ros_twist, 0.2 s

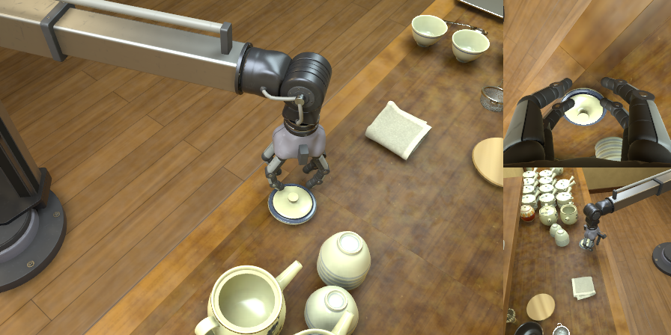R 460 995 30, 0 0 -100, 0 100 0, 42, tips 18 -29 146, 18 28 147, -18 28 147, -18 -29 147. Camera 1017 854 791, -61 6 -79, 9 100 1

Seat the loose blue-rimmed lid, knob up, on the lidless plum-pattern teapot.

twist: {linear: {x: 0.052, y: -0.014, z: 0.000}, angular: {x: 0.00, y: 0.00, z: 0.00}}
gripper: {position: 0.042}
thumb: {thumb_x: 0.000, thumb_y: 0.000, thumb_z: 0.000}
index: {index_x: 0.000, index_y: 0.000, index_z: 0.000}
middle: {middle_x: 0.000, middle_y: 0.000, middle_z: 0.000}
ring: {ring_x: 0.000, ring_y: 0.000, ring_z: 0.000}
